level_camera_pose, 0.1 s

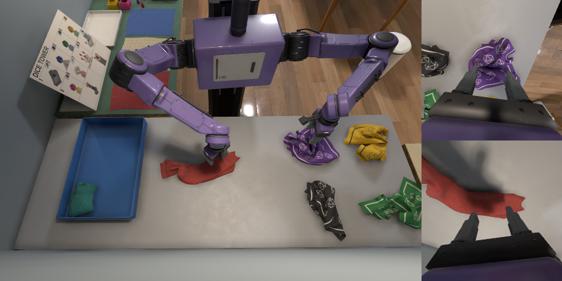R 14 874 329, 0 100 0, 76 0 65, 61. L 407 825 408, 0 100 0, 5 0 100, 61. Base. Camera 1757, -1 91 42, 100 1 0
R503718332500600500576500565061 L602706352500600500505500600061 B500500500

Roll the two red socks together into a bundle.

R512723333500600499586500550056
